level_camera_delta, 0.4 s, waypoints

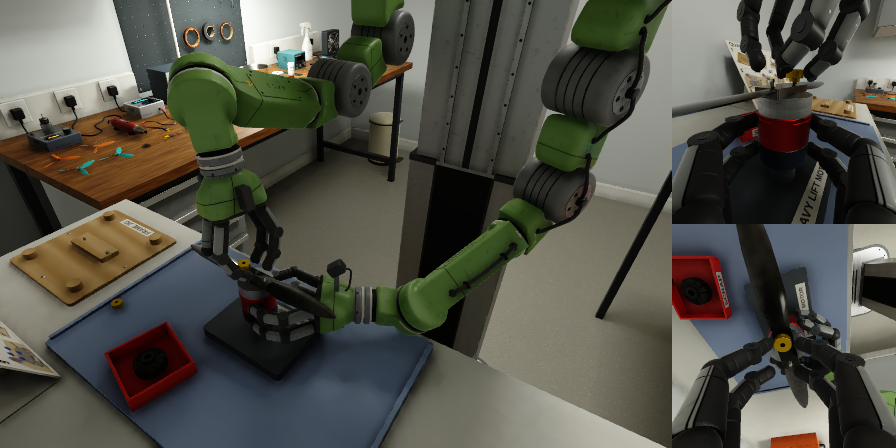R -132 385 463, 14 98 -14, 73 -1 68, 23, tips 19 -19 147, 18 20 147, -18 19 146, -18 -19 146. L -121 464 464, -100 0 5, 5 0 100, 49, tips 18 32 146, 18 -33 146, -18 -34 146, -18 33 146. Base. Camera 549, 0 56 83, 100 0 0

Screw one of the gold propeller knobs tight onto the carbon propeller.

R505500513500400500499i500500500m500500500r500500500 L500500500500500500485t500467487i500547478m500548477r500454479 B500500500
